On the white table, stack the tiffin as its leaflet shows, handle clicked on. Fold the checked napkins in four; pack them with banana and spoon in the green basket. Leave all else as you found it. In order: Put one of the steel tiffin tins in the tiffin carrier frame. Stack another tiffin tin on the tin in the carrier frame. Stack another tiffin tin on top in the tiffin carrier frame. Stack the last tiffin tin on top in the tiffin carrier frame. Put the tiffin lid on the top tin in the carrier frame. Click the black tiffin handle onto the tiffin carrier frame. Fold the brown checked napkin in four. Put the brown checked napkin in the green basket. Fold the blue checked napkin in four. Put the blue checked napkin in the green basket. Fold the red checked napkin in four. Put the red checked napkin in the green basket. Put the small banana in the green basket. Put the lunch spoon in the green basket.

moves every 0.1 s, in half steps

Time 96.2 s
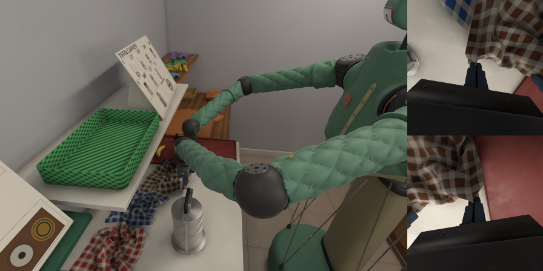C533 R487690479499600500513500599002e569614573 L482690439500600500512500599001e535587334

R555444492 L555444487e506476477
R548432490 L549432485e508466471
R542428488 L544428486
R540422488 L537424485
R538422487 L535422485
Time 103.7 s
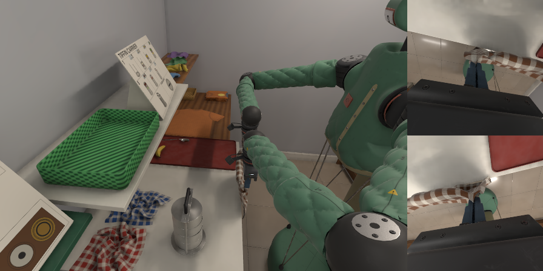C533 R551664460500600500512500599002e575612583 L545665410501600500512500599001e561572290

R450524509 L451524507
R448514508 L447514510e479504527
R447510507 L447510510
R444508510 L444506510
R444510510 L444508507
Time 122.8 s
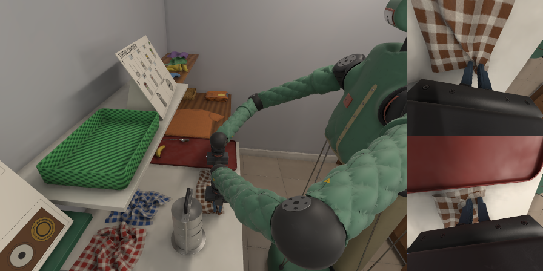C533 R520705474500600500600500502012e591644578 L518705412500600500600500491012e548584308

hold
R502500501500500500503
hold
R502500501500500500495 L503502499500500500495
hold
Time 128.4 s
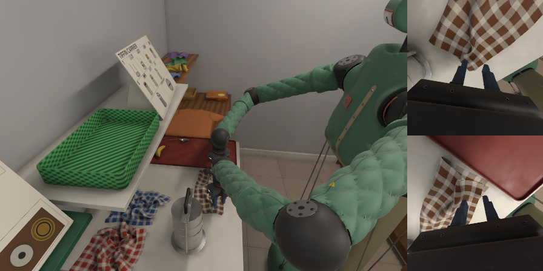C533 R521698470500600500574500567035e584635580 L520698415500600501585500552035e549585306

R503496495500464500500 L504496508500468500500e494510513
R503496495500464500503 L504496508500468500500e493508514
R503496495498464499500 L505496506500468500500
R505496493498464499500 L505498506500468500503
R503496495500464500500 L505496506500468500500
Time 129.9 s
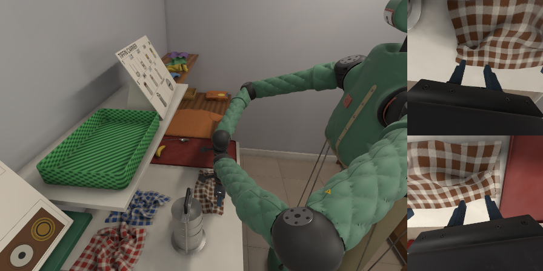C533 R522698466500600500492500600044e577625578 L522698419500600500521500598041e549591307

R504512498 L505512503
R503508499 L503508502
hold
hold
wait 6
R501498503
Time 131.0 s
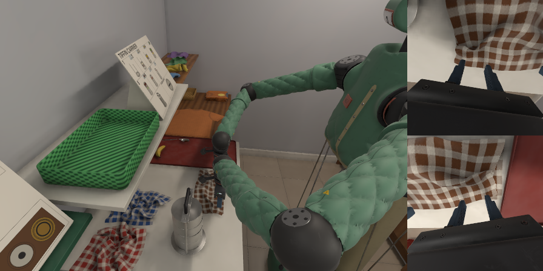C533 R523699465500600500491500600044e577627578 L522700420500600500521500598044e549592308

hold
hold
hold
R503504507 L502506497
R501512513 L503514492
R499518516 L502520490
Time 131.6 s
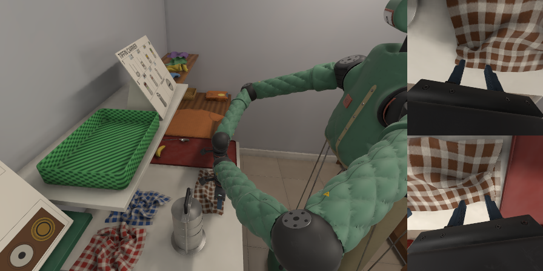C533 R522701467500600500491500600044e578627578 L522702419500600500521500598044e549593307

R498518513 L501518491
R500514507 L502514494
R502510504 L503510499e495508511
R502508501 L503508502e493506514
R502508501 L503506502e493506514
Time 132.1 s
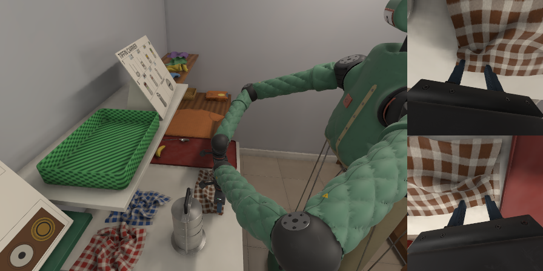C533 R522705468500600500491500600044e579628579 L522705417500600500521500598044e550594308

R502504501 L502504501
L502502501500500500497
R502502501 L502502501500500500496
L502502501500500500509
hold
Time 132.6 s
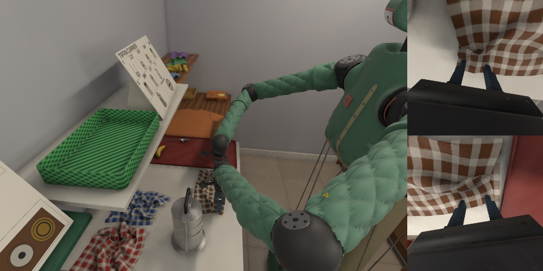C533 R522705468500600500491500600044e579628578 L522705417500600500521500598043e550594308

hold
hold
R503502502500500500495 L502502501500500500495
hold
hold
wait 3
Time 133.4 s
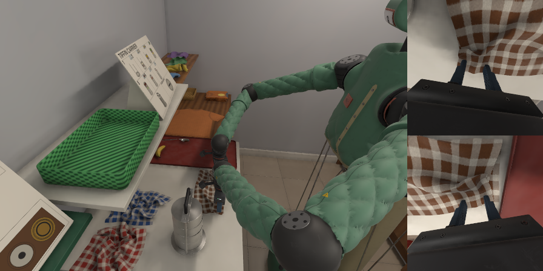C533 R522705468500600500491500600039e579628579 L522705418500600500521500598039e549594308

R502502501500500500495 L504502501500500500495
hold
hold
hold
R503502502500500500495 L503502499500500500495
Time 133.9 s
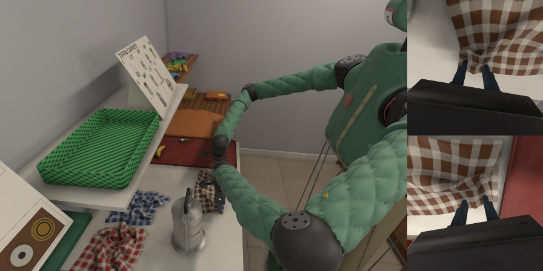C533 R522705468500600500491500600035e579628578 L522705418500600500521500598034e550594308

hold
hold
hold
R503502499500500500495 L502502501500500500495
hold
hold
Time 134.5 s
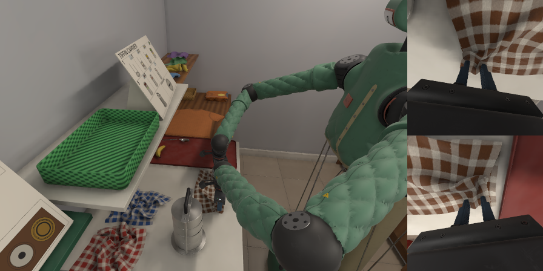C533 R522705468500600500491500600025e579628578 L522705417500600500521500598025e550594308

R503502502
R503502502500500500495 L502502501500500500495
hold
L503502499
hold
R503502502500500500495 L503502499500500500495
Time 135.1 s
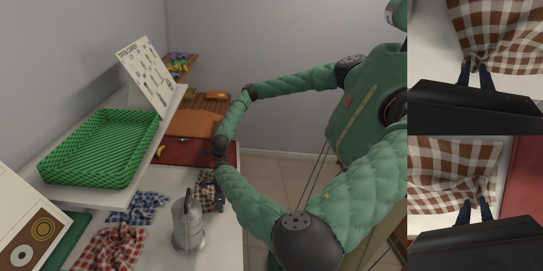C533 R522705468500600500491500600018e579628578 L522705418500600501521499598017e550594308

hold
hold
hold
R502502504500500500494 L503502499499500502494
hold
hold
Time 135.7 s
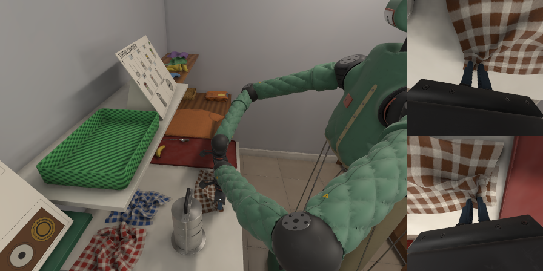C533 R522705468500600499491501600012e579628579 L522705418499600501521500598012e550594307

hold
R502502504502500501495 L503502499498500499496
hold
hold
hold
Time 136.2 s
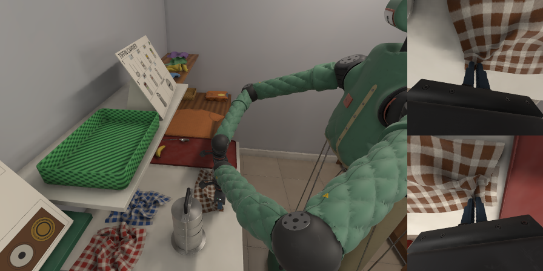C533 R522705468500600500491500600006e579628579 L522705418500600500521500598006e550594308

L503502499500500500495
hold
hold
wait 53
R502492504 L503494499
R502484504 L503484499
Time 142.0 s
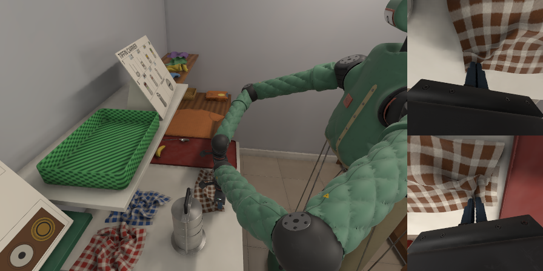C533 R522705468500600500491500600005e579628579 L522705418500600501521499598001e550594307

R502476504501500498495 L503476499
R504470505 L503470499
R502470504 L504470498
R502474504 L502474497
R502482504 L502484497
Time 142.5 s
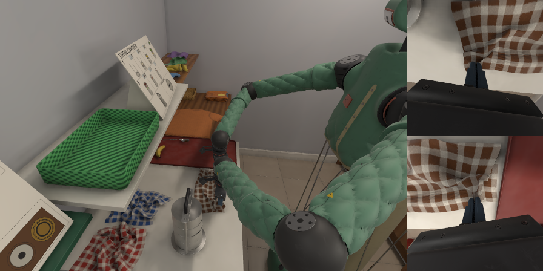C533 R522699468500600500491501600002e578626579 L522699418500600501521499598001e550592306

R502492504502500501500
hold
hold
R494490505500502500500 L493490500497498501500
R485482504500504500500 L483480500497496501500e490490510
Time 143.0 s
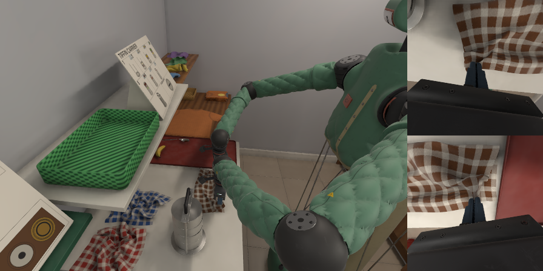C533 R521697468500600499493501600002e578625580 L521698418500600501520499598001e550591306

R472472505502506501500 L470472501500492500500e489484512
R464468502502508501500 L461466500500490500500
R460466502500508500500 L457466499498490499500
R457466502500508500500 L456466501497490501500
R454468503502508501500 L452468503499490502500
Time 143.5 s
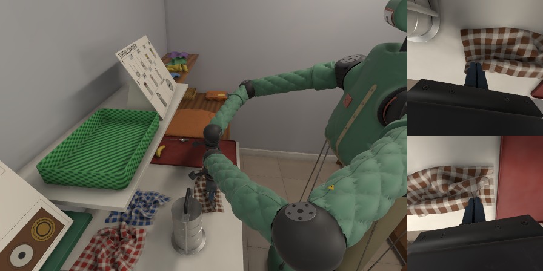C533 R511690468500600500499500600002e574622577 L510690418500600500512500599001e549587307

R454472503502508501500 L452472503499490502500
R453476501500506500500 L450476502
R452480503 L451480505500496500500e483492525
R451484505500502500500 L449484504
R451488505 L448486505
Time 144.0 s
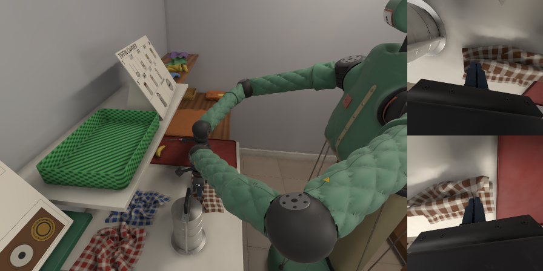C533 R498686468501600500503500600002e570618573 L496686419500600501508499600001e546584311

R449488504 L446488504
R452488503501502503500 L449490504499498502500
R449488504 L449490504
R449490504500504500500 L449488504e482502534
R452494503 L449494504500498500500
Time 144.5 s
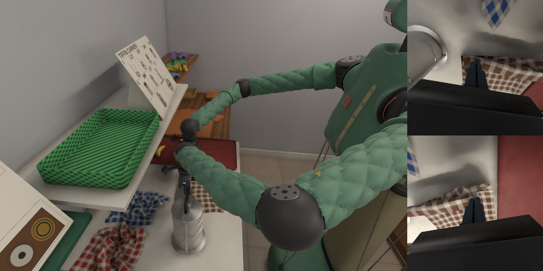C533 R486684468500600500504500600002e565616567 L484684419500600500507500600001e543584316

R456500504 L453498504
R463508504 L463508504500498500500
R473514503 L472514502
R483516503 L482518502
R489514502 L489514502
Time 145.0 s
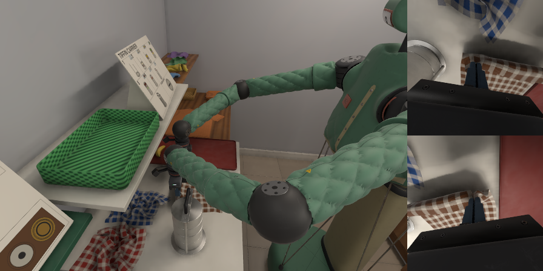C533 R476687469501600500505500600002e562616562 L474688420501600501505499600001e541587321

R494508501 L496508502
hold
hold
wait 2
R513500502 L513500502
R528502502 L526502501e498506506
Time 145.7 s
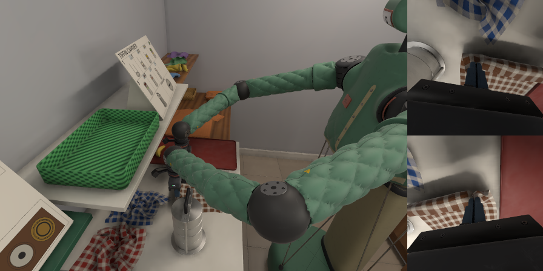C533 R476689469500600500505500600002e562617561 L474689420500600500505499600001e541587321

R542506502 L543506501499498502500e501504498
R552508502 L552506502
R557512503500498500500 L558510504
R557510503 L557508503
R555510502 L558510501501498498500
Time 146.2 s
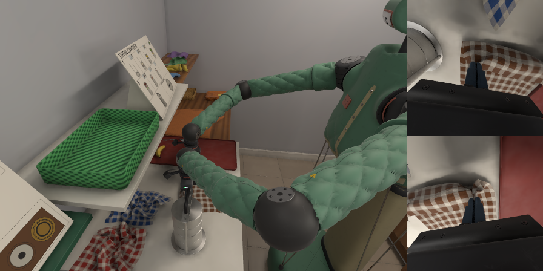C533 R488691469500600500504500600002e567619568 L486691420499600500505500600001e543588317

R554510503 L558510501e505514496
R550508501e516520509 L552510502e503508502
R548508501 L548506501
R542508502 L543506501
R542504502 L540504501
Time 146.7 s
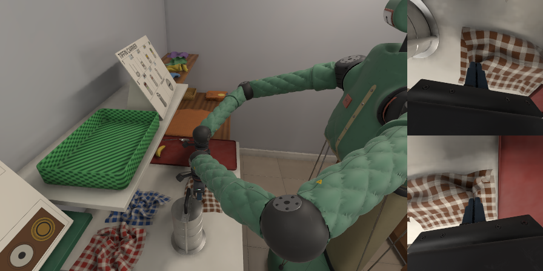C533 R500694469500600500504500600002e572622573 L499694420500600501504499600001e545589313

R543504501 L542504502
R542504502 L540504501
R542506502 L543506501
R542504502 L543506501e499508504
R540504501 L543504501
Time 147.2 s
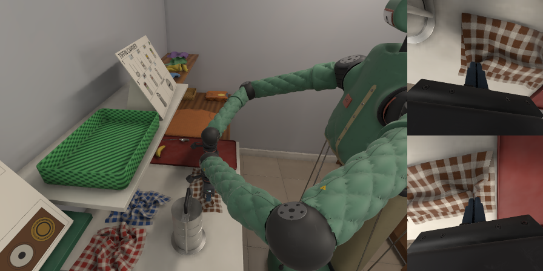C533 R511696469500600500504500600002e575624577 L509696420500600501504499600001e547590310

R540504501 L540504501
R538506502 L538504502
R532504503 L530502502
R519500501 L519500501
R509498501
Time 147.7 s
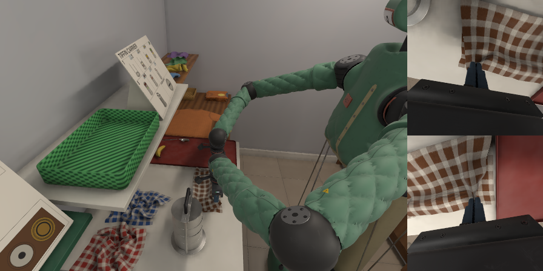C533 R519698470500600500504500600002e578625580 L517698420500600501504499600001e549591308

hold
R502498501
hold
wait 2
R502504501 L502504501
R500514500 L500514500
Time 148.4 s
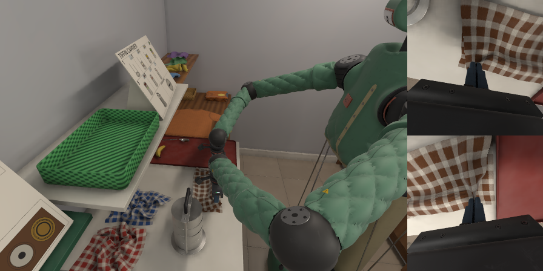C533 R519699469500600500504500600002e578625580 L517699420500600501504499600001e549592309

R498522499 L498522499
R498522499 L497524498
R498520499 L498520499
R500516500 L500514500e491508516
R502510501 L502508501
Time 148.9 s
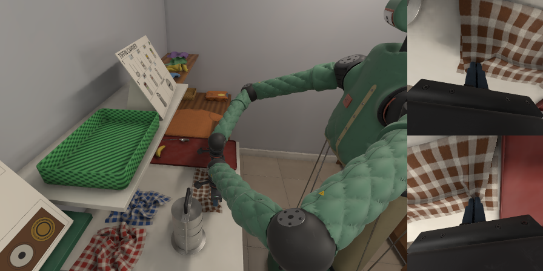C533 R518704469500600500504500600002e578628578 L516704420500600501504499600001e548595310

R503506502 L502504501
L502502501
hold
hold
hold
R503498507500498500511 L502498494499500502512
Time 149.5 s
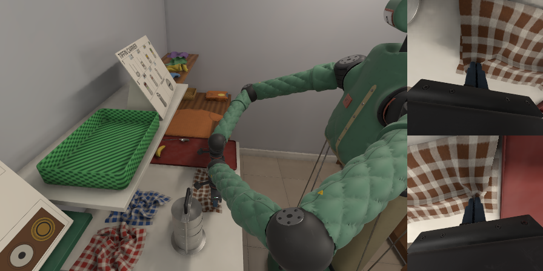C533 R518705469500600500504500600002e579628578 L516705420500600501504499600001e548595310

R502498511500498500526 L504498488499500502529
R503498517 L503498482
R504498519500500500517 L501496481500500500517
R502498518 L501496481
R501498516 L503496485
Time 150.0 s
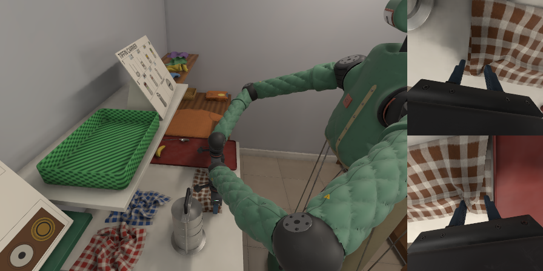C533 R518705473500600500503500600040e580627581 L516705415500600500504500600044e550594307

L501498491
L501498498
hold
hold
R503486502 L502486501
R503474502 L502472501
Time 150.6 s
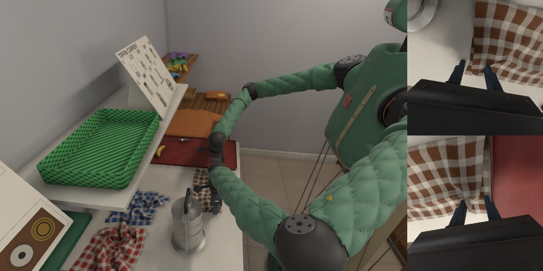C533 R518704474500600500503500600040e581627581 L516704414500600501504499600044e551594306

R502458501 L503458499
R503450499 L504452501e496476499
R502452501 L503454502
R502468501 L501464503
R502480501 L502480501
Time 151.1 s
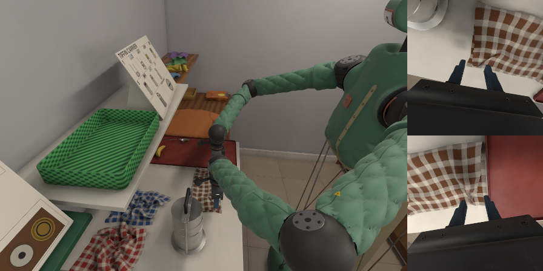C533 R518694474500600500503500600040e580623583 L516694414500600501504499600044e551588304

hold
hold
hold
R505498496501500503500 L493498507499500497500
R508498488498500506503 L481496514499498494500
R510500478499500509500 L466496525500498490500
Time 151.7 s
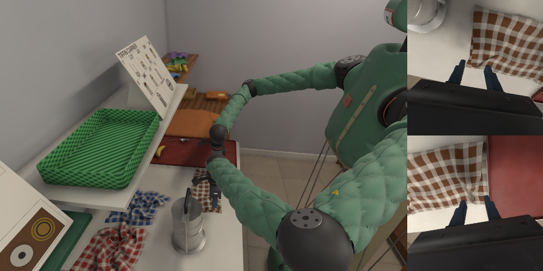C533 R519694473498600500503500600040e579623583 L514694415502600500503500600044e550588305

R513500470499500512500 L451498532499498487497
R515500464500498514500 L442498538499500484500
R516500463501498516504 L441498539499498484496e461510570
R515502461503498514500 L449500542500498486500
R513506460501498513500 L459504545501498488500
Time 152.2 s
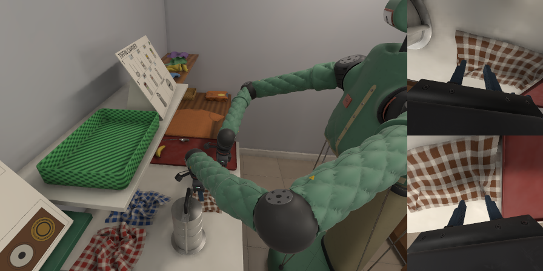C533 R522695464487599501502500600044e577625579 L500694425515599500502500600040e542590319

R507510461499500509500 L473506547498500492500
R506514460500500507500 L481508552499500494500
R502514462499500504500 L488510552501500496500
R501516460499500504500e489526463 L491512552501500496500
R500516461501500506500 L492512550501500496500
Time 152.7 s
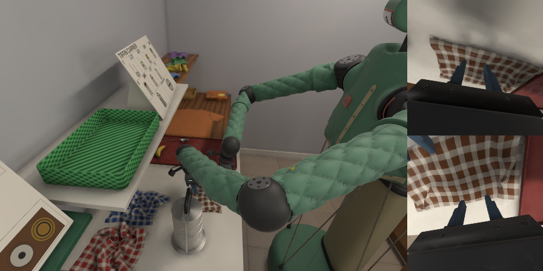C533 R522699453481598500502500600044e575630571 L494697437522598500502500600040e537595333

R503516461501500506500 L494512551e481522567
R502512470499500504500 L495510543499500497500e485516557
R502508477 L496506531
R501504488 L499502519
R502498497501500503500 L500498507500500500500
